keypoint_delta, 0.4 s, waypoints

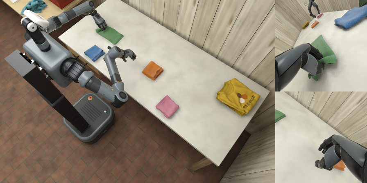R -132 1325 940, 1 100 1, 79 -1 62, 36, tips 17 20 124, 26 73 125, 6 73 125, -15 74 121. L -396 1412 1347, 7 100 -5, -78 9 62, 7, tips 18 -42 118, 25 -64 123, 6 -67 123, -14 -66 121. Base. Camera 2230, -4 90 44, 100 4 0

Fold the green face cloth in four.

R500500501504501502497501497t500500500i500500500m500500500r500500500 L504504498502499496492500504t502480492i498519494m500512498r500507500 B500500500
